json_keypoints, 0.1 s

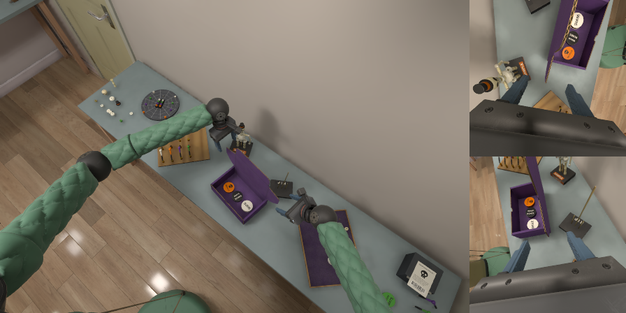R 817 -109 208, 10 64 -77, 99 -16 0, 74. L 878 247 234, -4 -21 -98, -99 17 0, 74. Base. Camera 442 -145 1266, 35 28 -89, 62 -79 0
{"right": {"points": [805.1, -184.8, 299.9, 771.2, -101.0, 208.1, 863.6, -116.1, 208.0]}, "left": {"points": [882.7, 271.2, 351.3, 831.9, 254.5, 233.9, 925.0, 238.7, 233.9]}, "base": [0.0, 0.0, 0.000]}

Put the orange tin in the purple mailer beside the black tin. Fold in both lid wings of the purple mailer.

{"right": {"points": [804.7, -181.9, 296.3, 770.9, -98.1, 204.5, 863.3, -113.2, 204.4]}, "left": {"points": [882.5, 270.0, 348.2, 831.7, 253.4, 230.9, 924.8, 237.5, 230.8]}, "base": [-0.1, 0.0, 0.000]}
